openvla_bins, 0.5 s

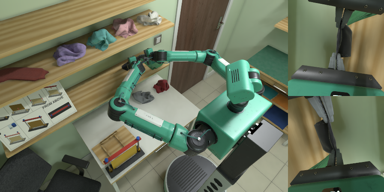R -23 -301 1424, -68 -14 72, -27 -86 -42, 3. L -104 -251 1377, -33 -34 88, 24 87 43, 4. Base. Camera 1405, -1 -63 -77

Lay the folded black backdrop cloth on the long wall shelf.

137 144 131 122 132 125 0 136 144 131 122 132 125 13 128 128 128
